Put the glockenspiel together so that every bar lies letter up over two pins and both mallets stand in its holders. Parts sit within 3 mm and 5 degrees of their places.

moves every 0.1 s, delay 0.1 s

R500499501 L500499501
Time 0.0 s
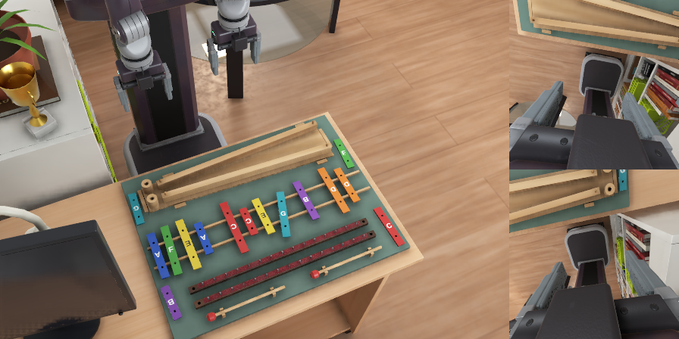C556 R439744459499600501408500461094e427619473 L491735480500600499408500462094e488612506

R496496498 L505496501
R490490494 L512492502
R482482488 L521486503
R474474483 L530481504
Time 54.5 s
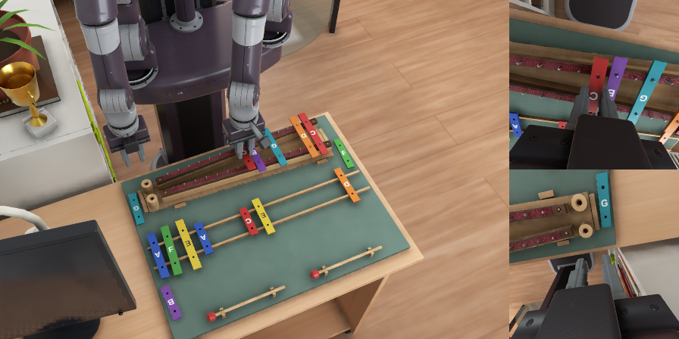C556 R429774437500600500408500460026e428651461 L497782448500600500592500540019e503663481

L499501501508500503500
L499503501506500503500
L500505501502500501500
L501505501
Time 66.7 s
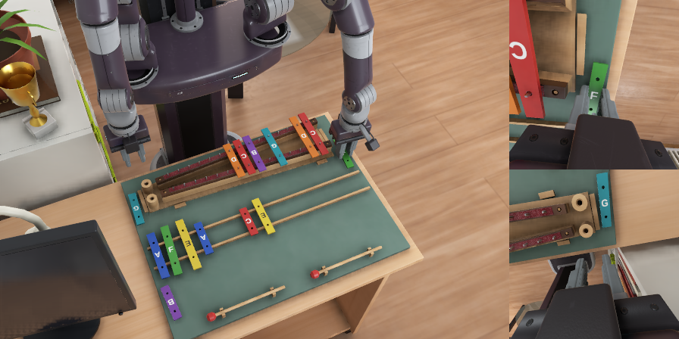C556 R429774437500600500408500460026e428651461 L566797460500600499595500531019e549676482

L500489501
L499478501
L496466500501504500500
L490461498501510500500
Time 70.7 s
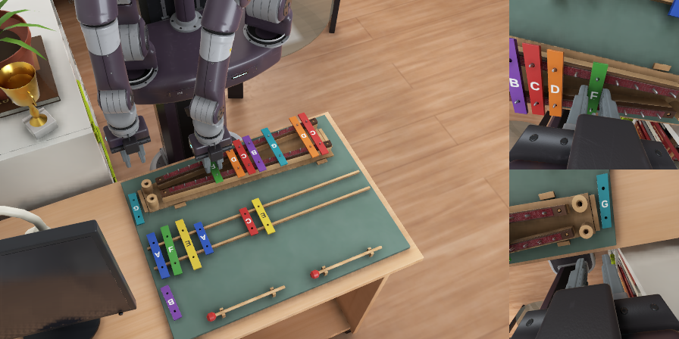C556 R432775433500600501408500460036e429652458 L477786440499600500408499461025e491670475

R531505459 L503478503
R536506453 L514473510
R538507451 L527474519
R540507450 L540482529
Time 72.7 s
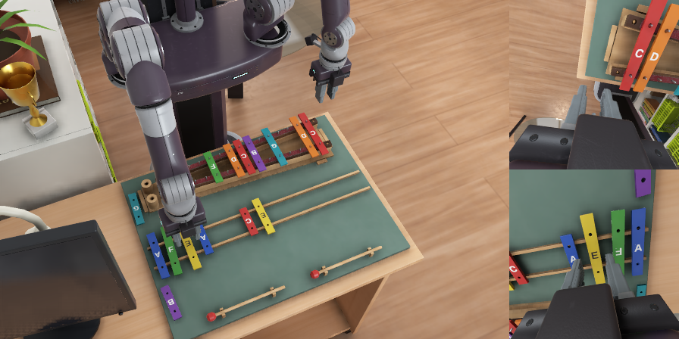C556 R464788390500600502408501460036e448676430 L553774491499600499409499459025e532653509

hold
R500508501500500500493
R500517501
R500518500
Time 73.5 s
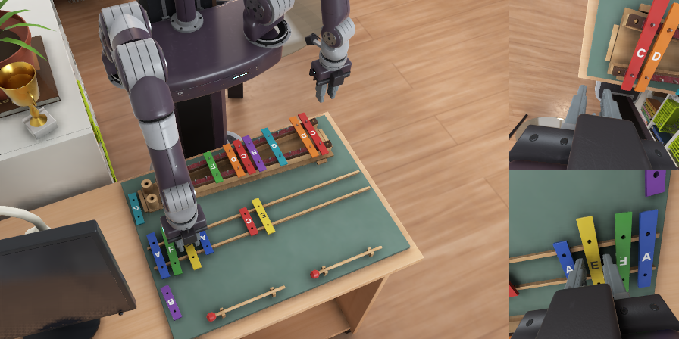C556 R464796390500600502408501460019e450681427 L553774491500600500409500459025e532653509

hold
hold
R499497501
R499489501
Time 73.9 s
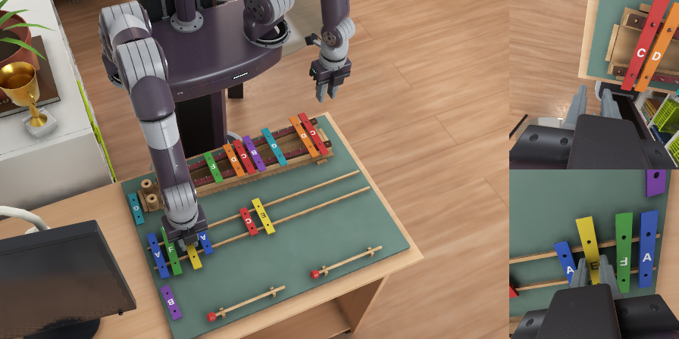C556 R464795390500600501408500460019e450681427 L553774491500600500409500459025e532653509

R500479502
R506468507
R513464515
R525473529
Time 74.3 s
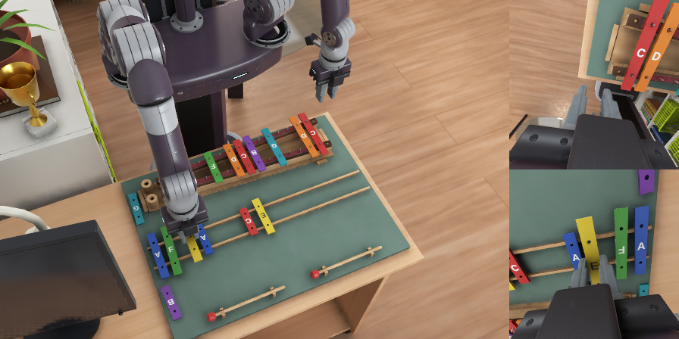C556 R467784393500600500408500460019e449672433 L553774491500600500409500459025e532653509

R536488542
R542496547
R542499547
R542499548
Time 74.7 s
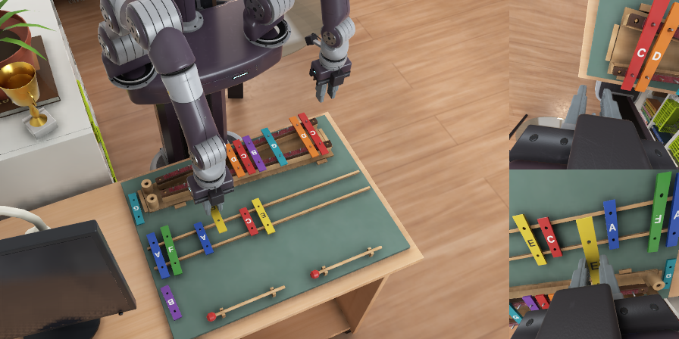C556 R484780411499600500408499460019e459667445 L553774491500600500409500459025e532653509

R541500549
R542500548
R542500548
R542499548
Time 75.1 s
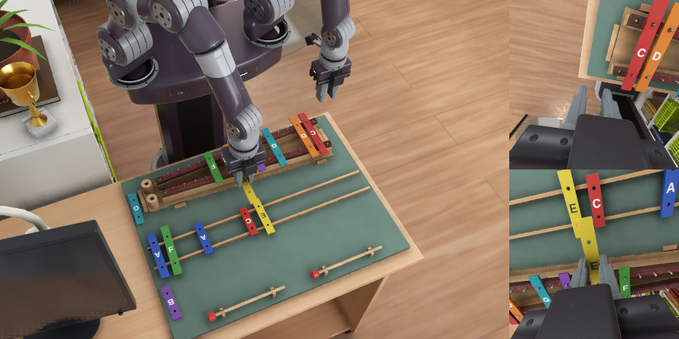C556 R501781432499600500408499460019e469667456 L553774491500600500409500459025e532653509

R542499548
R542499548
R541500547
R537501544
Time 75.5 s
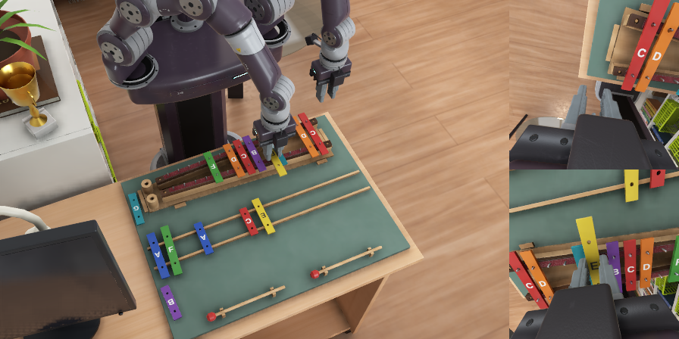C556 R519780452498600500408498460019e479669468 L553774491500600500409500459025e532653509

R532502538
R523504527
R514505517
R506504508
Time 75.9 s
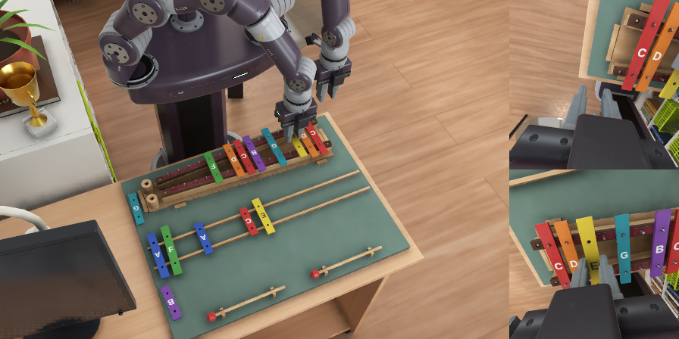C556 R530782464499600500408499460019e485673474 L553774492500600500409500459025e532653509

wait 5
R499499500
hold
hold
R498500499
R498501499
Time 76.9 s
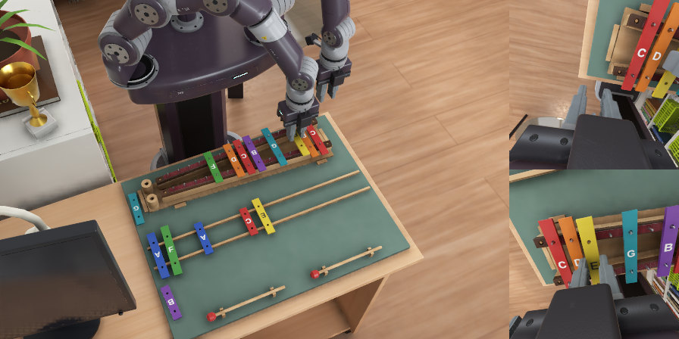C556 R530783464499600501408499460019e485674474 L553774492500600500409500459025e532653509

R498503499
R499505500
R499505500
R499504500
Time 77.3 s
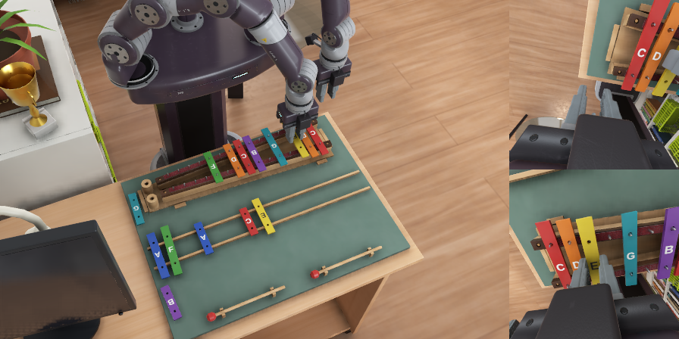C556 R530785464499600501408499460019e486675474 L553774492500600500409500459025e532653509

R499503500
hold
hold
hold
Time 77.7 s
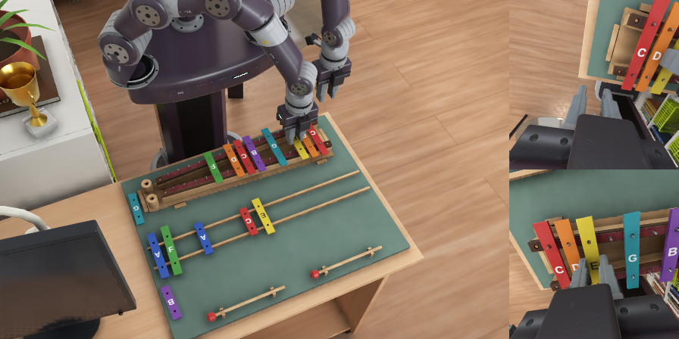C556 R530786464499600501408499460019e486675474 L553774491500600500409500459025e532653509

R499499500500500500510
R499499500500500500506
hold
hold
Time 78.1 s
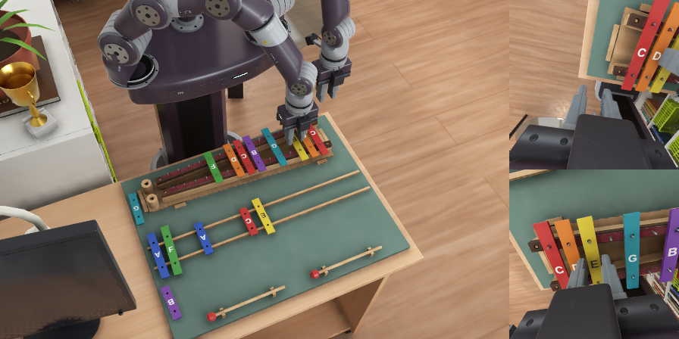C556 R530786463499600501408499460025e486675474 L553774491500600500409500459025e532653509

R499494501
R499487501
R494486496
R485492487
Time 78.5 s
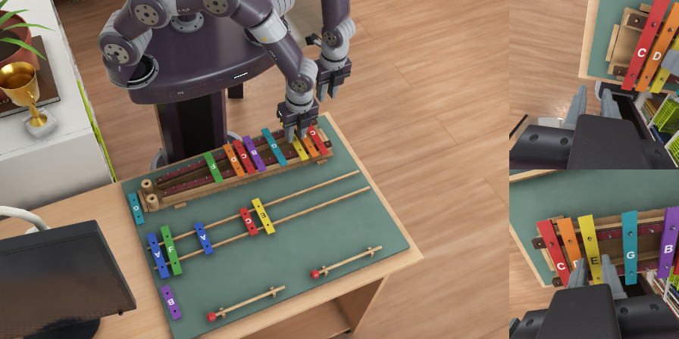C556 R529782463499600501408499460025e484673474 L553774492500600500409500459025e532653509

R475497476500500500511
R467499467
R460500461500501500500
R457500459
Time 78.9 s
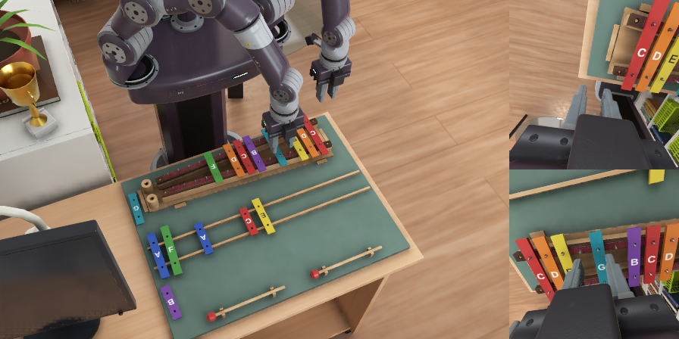C556 R514782448500600501408501461036e477669466 L553774491500600500409500459025e532653509

R456500458
R456500457499501501500
R456499457
R455499457
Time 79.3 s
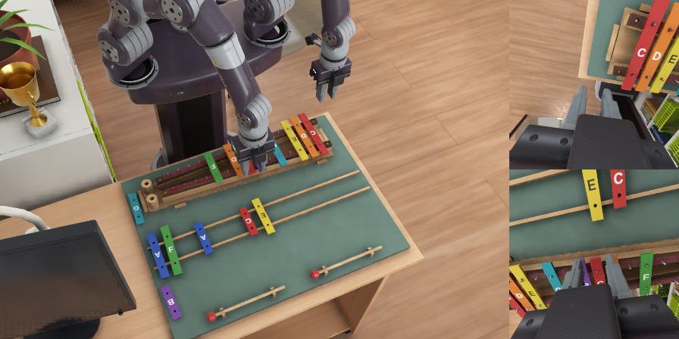C556 R498782432500600502408501461036e467666455 L553774491500600500409500459025e532653509

R455499457499501500500
R455500457
R455500457499501501500
R455500456
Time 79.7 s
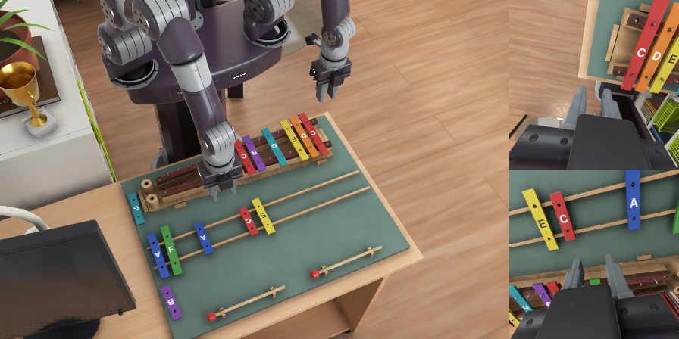C556 R479782413501600502407502462036e456667444 L553774491500600500409500459025e532653509

R456500456499501501500
R456500457
R459503460499501501500
R463507465
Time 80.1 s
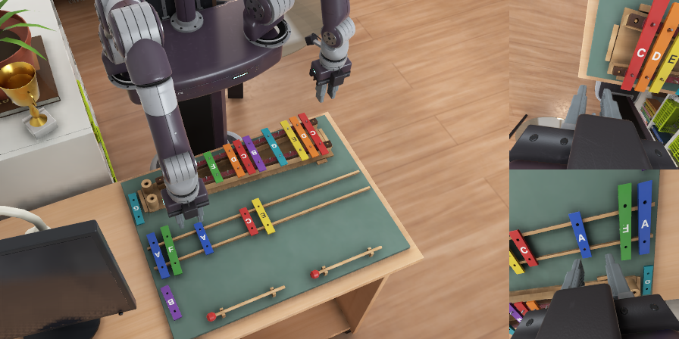C556 R460783393501600502407502464036e446670434 L553774491500600500409500459025e532653509

R472511474499501501500
R484513485
R493510494499501501500 L500500501
R498504499
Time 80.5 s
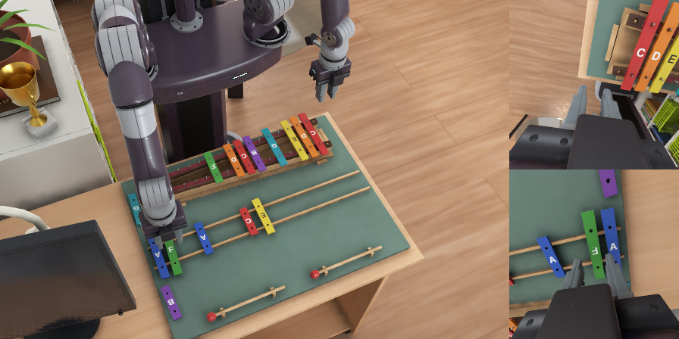C556 R454787387501600502406501465036e442675429 L553774491500600500409500459025e532653509

hold
hold
hold
hold
R500505500500500500490
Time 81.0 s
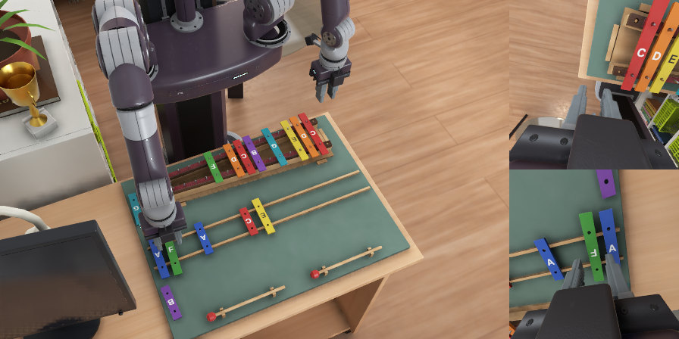C556 R454788387500600501406500465036e442676429 L553774491500600500409500459025e532653509

R500510501
R501514501
R501515501
R500512501
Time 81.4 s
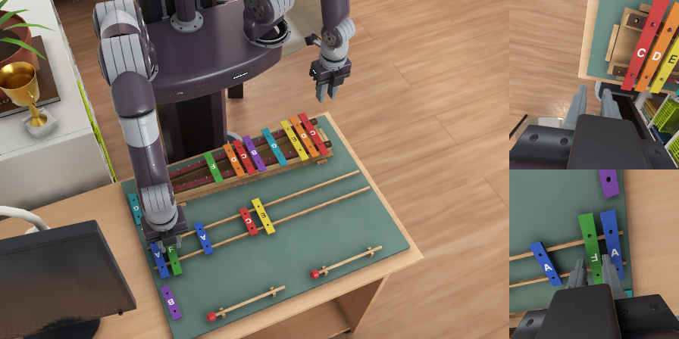C556 R454793387500600501406500465026e443680426 L553774491500600500409500459025e532653509

R499508501
hold
R500500501500500500474
hold
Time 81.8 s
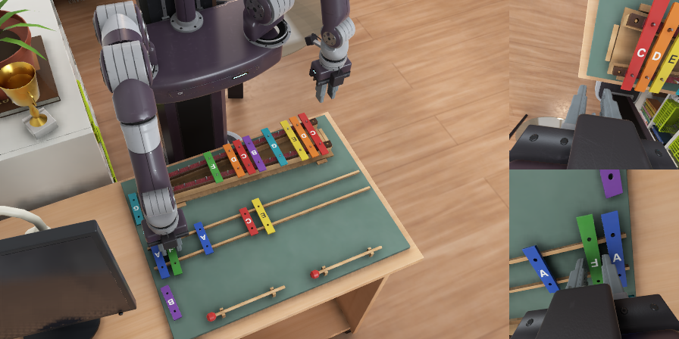C556 R454796387500600501406500465024e443681425 L553774491500600500409500459025e532653509

hold
hold
R499497500
R499488501
R501478502499499499500
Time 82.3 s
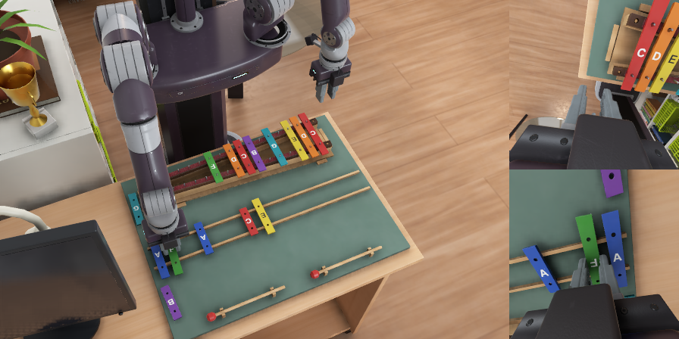C556 R454795387500600502406500465019e443680426 L553774491500600500409500459025e532653509

R507468508500495500500
R514465516500488500500
R525474526500474500500
R534487536501460500500
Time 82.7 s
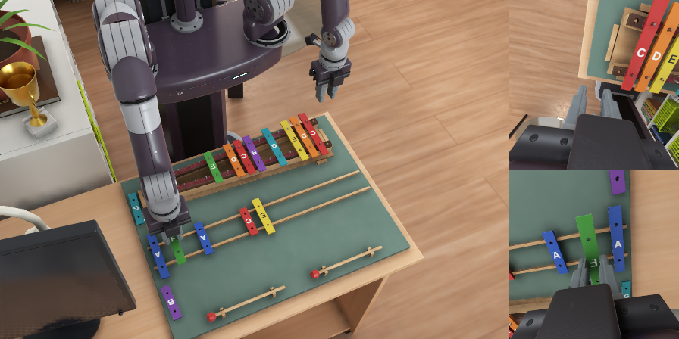C556 R458782392500600500412500452019e445670435 L553774491500600500409500459025e532653509

R539496541501453500500
R540499542500452500500
R539500542500451500500
R539499542500451500500
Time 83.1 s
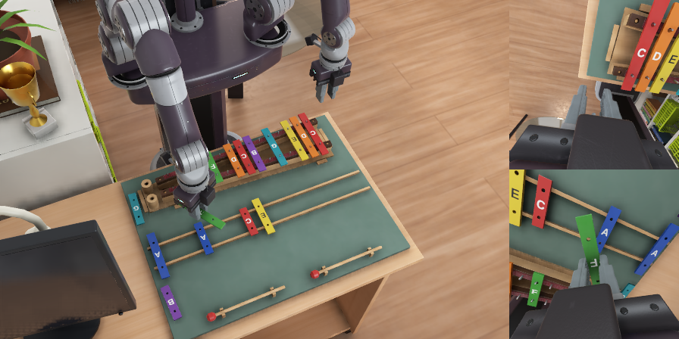C556 R475780408499600500462500408019e455666444 L553774491500600500409500459025e532653509

R539500542501451499500
R540500541501451499500
R539500541501452499500
R539499542501451500500
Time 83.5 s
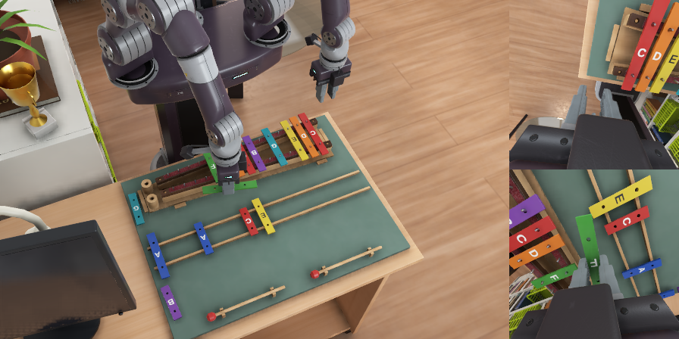C556 R492780426500600500533500406019e464665454 L553774491500600500409500459025e532653509

R539499542501451500500
R539499542501451499500
R539500542501451499500
R538500541501451499500
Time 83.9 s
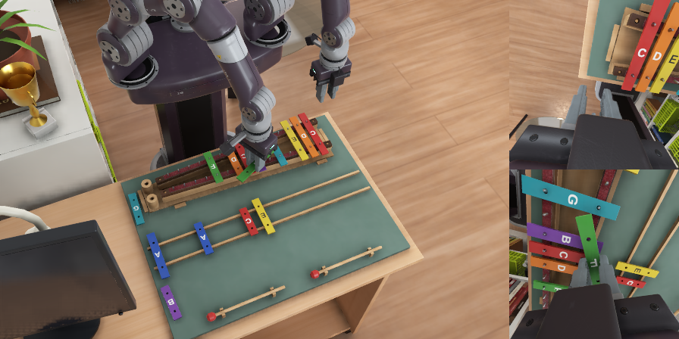C556 R508780443499600500587501451019e474667464 L553774491500600500409500459025e532653509

R533501536501452499500
R528502530501453499500
R519504522501459499500
R512505514500468499500
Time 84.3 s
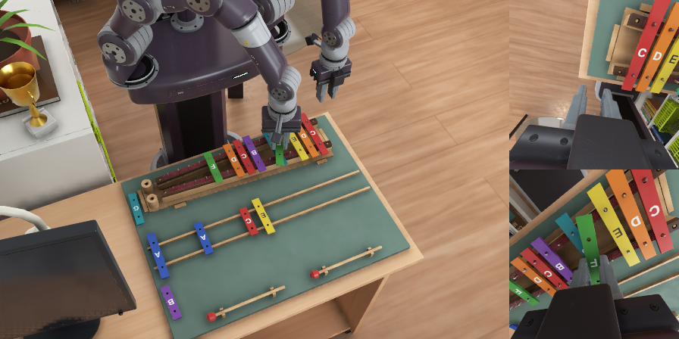C556 R522781457499600501598501519019e480670471 L553774492500600500409500459025e532653509

R505503506500482499500
hold
R499500501500499500500
hold
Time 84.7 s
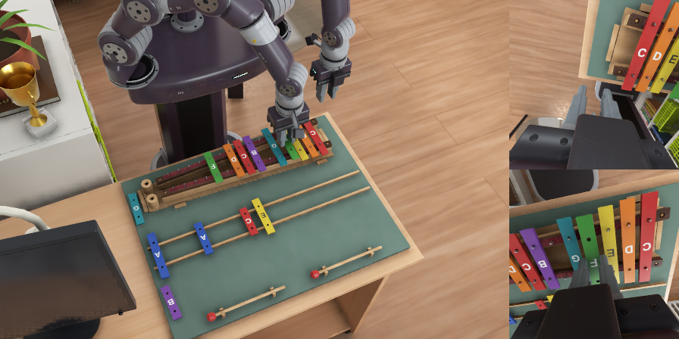C556 R524782459500600501591500541019e482671472 L553774491500600500409500459025e532653509

R499499500
R499499500
R498501500
R498503500
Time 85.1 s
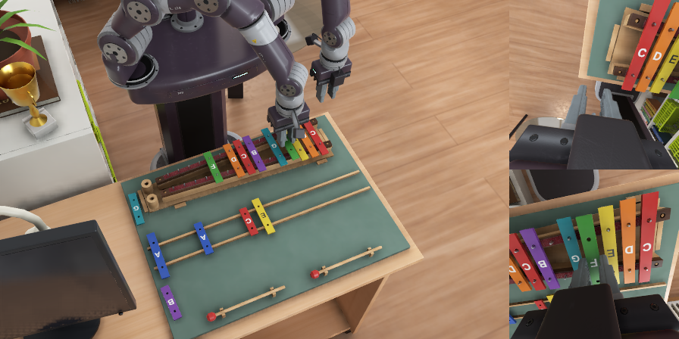C556 R524783459499600501591500541019e482672472 L553774491500600500409500459025e532653509

R498504500
R499505500
R499505500
R498506500
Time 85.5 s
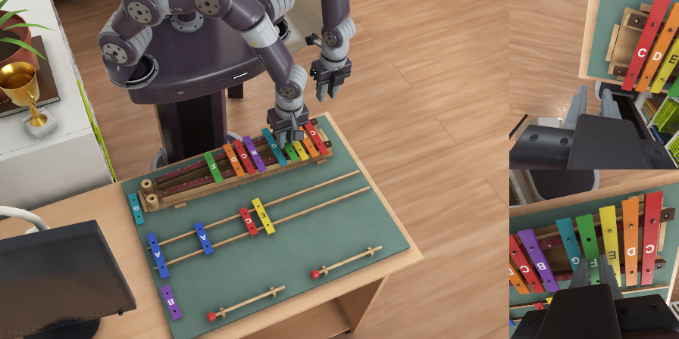C556 R524784459499600500591500541019e482673471 L553774492500600500409500459025e532653509

hold
hold
R498506500500500501500
hold
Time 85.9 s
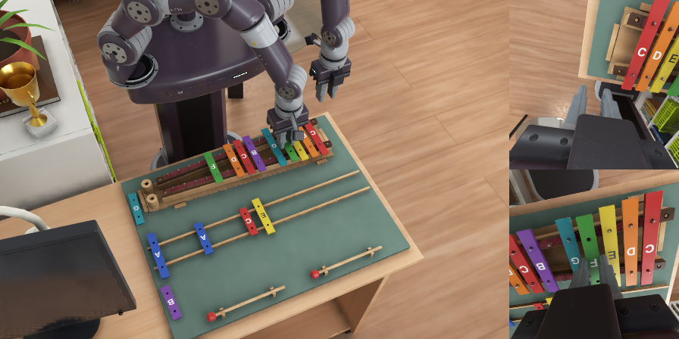C556 R524784459500600501591500541019e482673471 L553774492500600500409500459025e532653509

hold
R499502500
R499498500
R499495500
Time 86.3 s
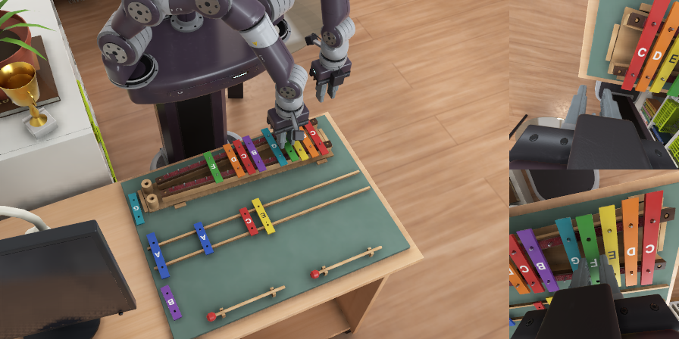C556 R524784459499600500591501541019e482673471 L553774492500600500409500459025e532653509

R499493501
R499495501
R499497501
hold
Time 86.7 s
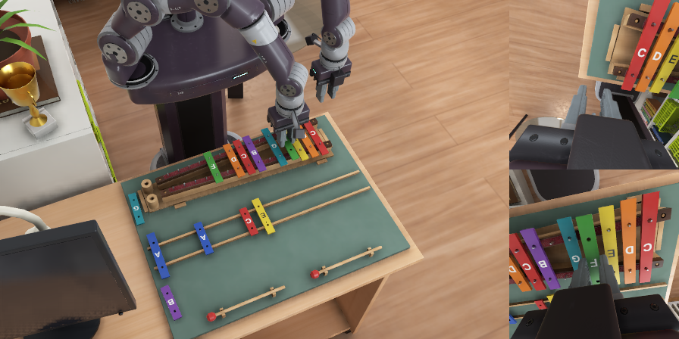C556 R524782459499600501591501541019e482672472 L553774491500600500409500459025e532653509

hold
R498501500
R498503500
R498505500
R499505500
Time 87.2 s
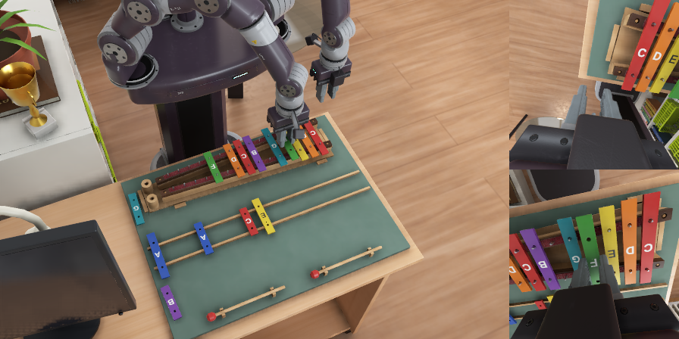C556 R524784459499600501591501541019e482672471 L553774491500600500409500459025e532653509

R499505500
R499505500
R499504500
hold
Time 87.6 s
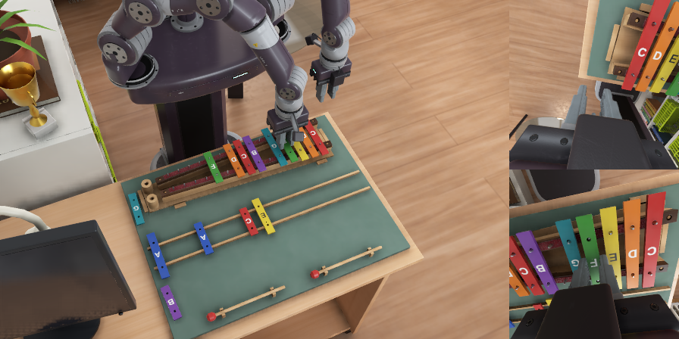C556 R524786459499600501591501541019e483674471 L553774492500600500409500459025e532653509

hold
R499500500500501500510
R499500500500501500506
hold
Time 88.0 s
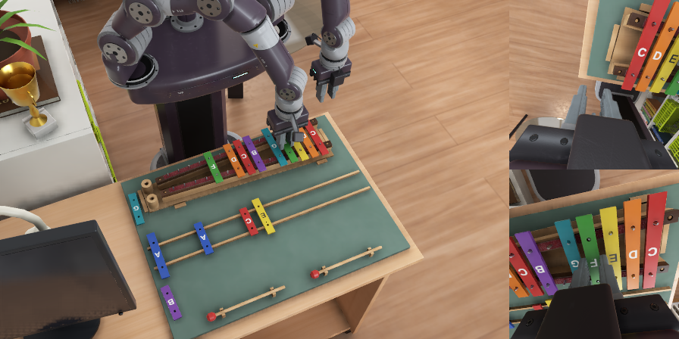C556 R524786459499600500592501540029e483674471 L553774492500600500409500459025e532653509

hold
R499495500
R499487500
R494486495500501500500
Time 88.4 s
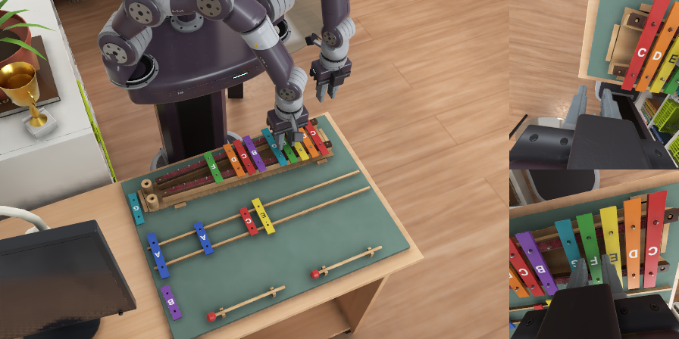C556 R524785459499600500592501540025e482672472 L553774491500600500409500459025e532653509

R485492486500505500500
R474498476500516500511
R465500467500532500500
R460500461500543500500
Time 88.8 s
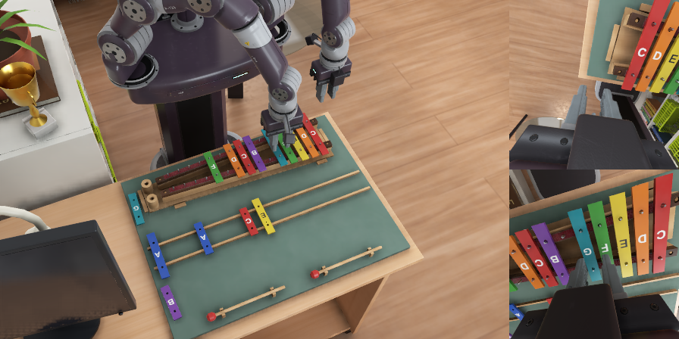C556 R516782452499600501597501523036e476669466 L553774492500600500409500459025e532653509

R457499458500547500500
R456499457499548500500
R456500457499548501500e479494474 Le499500500
R455500457500548501500
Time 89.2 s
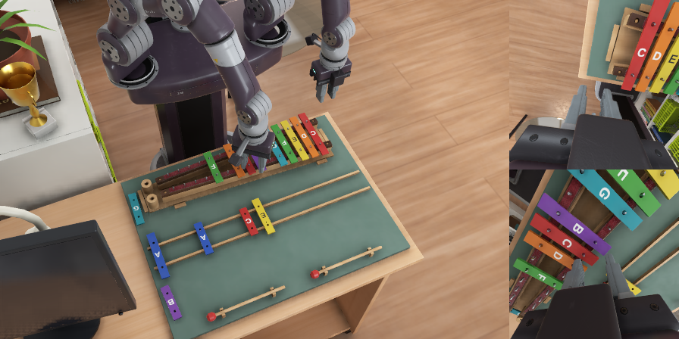C556 R498782434501600501590500456036e466666455 L553774491500600500409500459025e532653509

R455500457500548501500
R455500457499548501500
R456499457499548501500
R456499457499549501500
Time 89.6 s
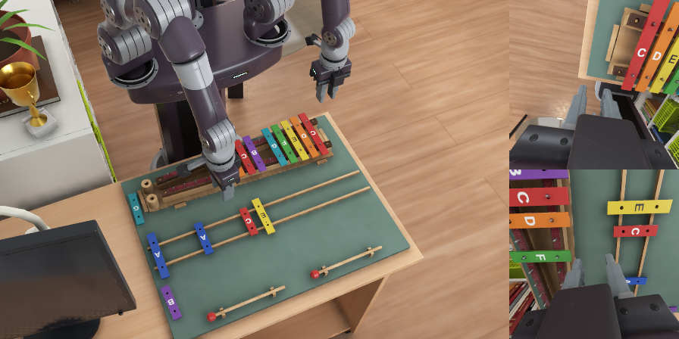C556 R480782415501600501539501408036e455666444 L553774491500600500409500459025e532653509

R455500457499549501500
R455500456500549501500
R456500457500548501500
R458502460500548502500
